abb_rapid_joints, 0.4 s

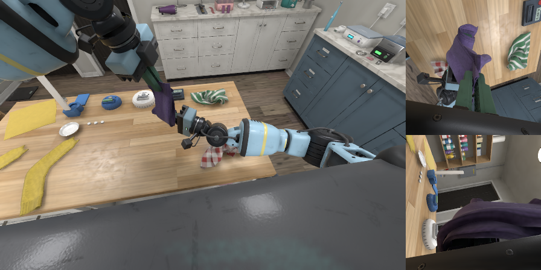R joints 70 29 -81 102 -86 -17 -134, 505 71 1028, 48 86 17, -16 -11 98, 4. L joints 110 26 -70 100 90 -93 -44, 490 52 1142, 17 -25 -95, 86 -43 27, 6. Torso joints 471. Base. Head -10 55. Camera 141 -12 1380, 57 -10 -82, -17 -99 0
T_ROB_R: MoveAbsJ [69.6,29.2,-80.8,102.1,-85.5,-16.7,-134.4], vmax, fine, tool0;
T_ROB_R: g_MoveTo 3.8;
T_ROB_L: MoveAbsJ [110.0,26.3,-70.4,99.6,90.0,-93.0,-44.4], vmax, fine, tool0;
T_ROB_L: g_MoveTo 5.7;
Set_torso [471.4];
Set_base [0.0,0.0,0.0];
Set_head [-9.9,54.9];

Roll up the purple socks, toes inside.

T_ROB_R: MoveAbsJ [69.8,29.3,-81.0,102.1,-85.2,-17.0,-139.2], vmax, fine, tool0;
T_ROB_R: g_MoveTo 0.0;
T_ROB_L: MoveAbsJ [110.2,25.9,-70.8,99.4,89.5,-93.3,-44.3], vmax, fine, tool0;
T_ROB_L: g_MoveTo 7.1;
Set_base [0.0,-0.1,0.0];
